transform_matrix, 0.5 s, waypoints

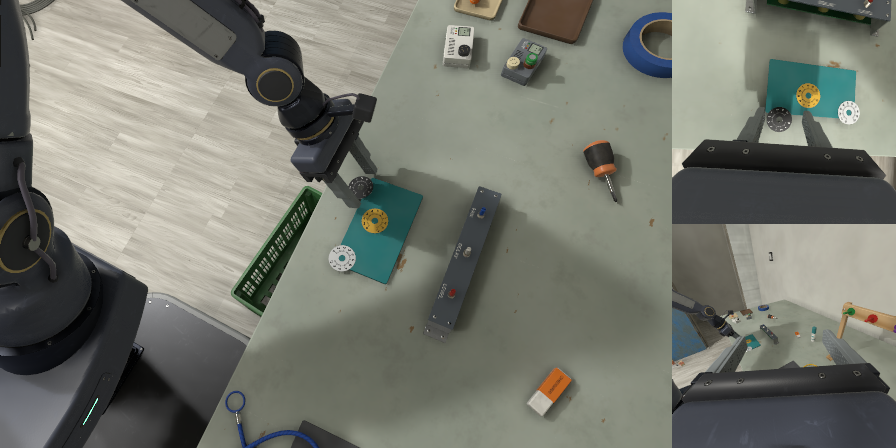R 383 -38 338, 48 86 -15, 88 -48 3, 110. L 344 507 27, 49 -5 -87, 6 -99 9, 54. Camera 516 232 677, -25 29 -93, 88 46 -9
right matrix: 0.045 0.876 0.480 0.383 0.148 -0.481 0.864 -0.038 0.988 0.032 -0.151 0.338; gripper: 0.110
left matrix: 0.871 0.057 0.488 0.344 0.092 -0.995 -0.049 0.507 0.482 0.087 -0.872 0.027; gripper: 0.054

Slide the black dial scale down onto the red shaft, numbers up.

right matrix: 0.044 0.876 0.480 0.383 0.147 -0.481 0.865 -0.038 0.988 0.032 -0.150 0.337
left matrix: 0.873 0.057 0.485 0.346 0.052 -0.998 0.023 0.512 0.485 0.006 -0.874 0.026
